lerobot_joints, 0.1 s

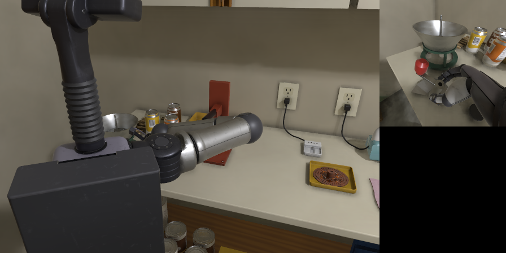R joints 100 79 64 134 -128 -37 102, 434 -108 56, 3 66 -76, 96 -22 -16, 35, tips 13 15 105, 20 63 105, 5 63 106, -9 34 55. Torso joints 746. Base. Camera -572 -48 671, 86 -25 -44, -28 -96 -2
{"j1.pos": 99.9, "j2.pos": 78.7, "j3.pos": 63.7, "j4.pos": 133.9, "j5.pos": -128.1, "j6.pos": -36.9, "j7.pos": 102.3, "grip.pos": 43, "thumb_x.pos": 13.0, "thumb_y.pos": 15.5, "thumb_z.pos": 104.7, "index_x.pos": 20.2, "index_y.pos": 62.8, "index_z.pos": 105.5, "middle_x.pos": 5.0, "middle_y.pos": 63.1, "middle_z.pos": 105.6, "ring_x.pos": -8.8, "ring_y.pos": 34.1, "ring_z.pos": 55.5, "t1.pos": 745.7, "forward.pos": 0.0, "left.pos": 0.0, "turn_left.pos": 0.0}

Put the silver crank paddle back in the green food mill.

{"j1.pos": 99.8, "j2.pos": 78.7, "j3.pos": 63.7, "j4.pos": 134.0, "j5.pos": -128.3, "j6.pos": -37.0, "j7.pos": 102.5, "grip.pos": 40, "thumb_x.pos": 12.9, "thumb_y.pos": 18.4, "thumb_z.pos": 104.7, "index_x.pos": 20.2, "index_y.pos": 59.9, "index_z.pos": 105.5, "middle_x.pos": 5.0, "middle_y.pos": 60.1, "middle_z.pos": 105.6, "ring_x.pos": -8.8, "ring_y.pos": 34.3, "ring_z.pos": 55.0, "t1.pos": 745.7, "forward.pos": 0.0, "left.pos": 0.0, "turn_left.pos": 0.0}
